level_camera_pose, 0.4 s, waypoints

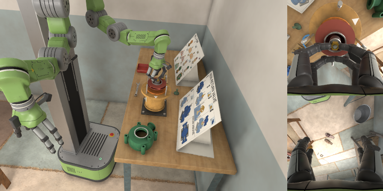R -327 533 418, 0 100 0, 92 0 -39, 126, tips 18 -74 147, 18 74 147, -18 74 147, -18 -74 147. L 98 622 946, -5 100 5, -71 0 -70, 16, tips 18 15 131, 18 -17 131, -18 -6 129, -18 5 130. Base. Camera 836, 3 62 78, 100 -5 0
R418633355500600500592500461126t500500500i500500500m500500500r500500500 L525656486495600505429500430016t500500500i500500500m500500500r500500500 B500500500

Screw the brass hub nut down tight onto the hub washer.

L523655484493600499505500400024t500506500i500495500m500494500r500506500
